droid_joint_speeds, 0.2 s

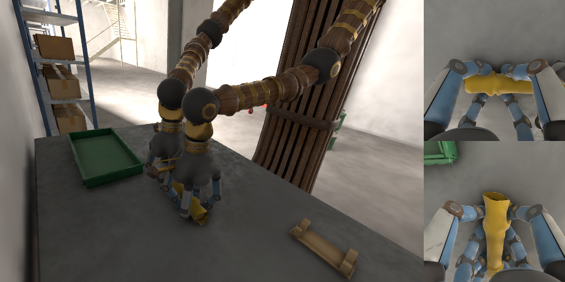R joints 5 43 -74 46 45 -68 -90, 688 10 818, 0 0 -100, -69 72 0, 43, tips 0 -30 178, 29 8 178, 3 33 178, -27 -4 178. L joints -14 24 8 57 -3 -80 140, 693 141 817, 0 -1 -100, 68 -73 0, 41, tips 0 31 178, 26 7 176, -7 -29 177, -31 -5 178. Torso joints 628. Base. Camera 939 467 1199, -61 -68 -40, -77 63 11

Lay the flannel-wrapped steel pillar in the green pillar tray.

[0.00, 0.00, 0.00, 0.01, 0.00, -0.01, 0.01, 0.86, 0.000, 0.000, 0.000, 0.000, 0.000, 0.000, 0.000, 0.000, 0.000, 0.000, 0.000, 0.000, 0.00, 0.00, 0.00, 0.00, 0.00, 0.00, 0.00, 0.87, 0.000, 0.000, 0.000, 0.000, 0.000, 0.000, 0.000, 0.000, 0.000, 0.000, 0.000, 0.000, 0.000, 0.000, 0.000, 0.00]
